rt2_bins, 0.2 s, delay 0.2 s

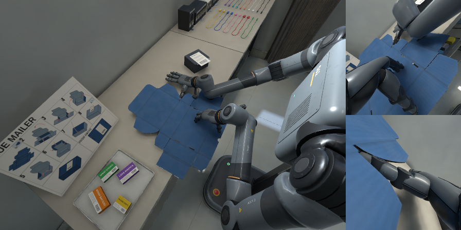R 633 -207 774, 36 -16 -92, 93 2 36, 96, tips 125 6 36, 34 144 95, 6 153 102, -22 144 97. L 357 -30 824, -5 2 -100, -97 22 6, 96, tips 17 13 122, 29 -105 124, 6 -107 125, -18 -107 121. Base. Camera 269 418 1565, 31 -45 -84, -85 -52 -4

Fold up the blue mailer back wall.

0 128 128 128 128 128 128 0 130 130 117 128 128 128 128 128 128 128 128 128 128 128 128 128 128 128 0 128 128 128 128 128 128 128 128 128 128 128 128 128 128 128
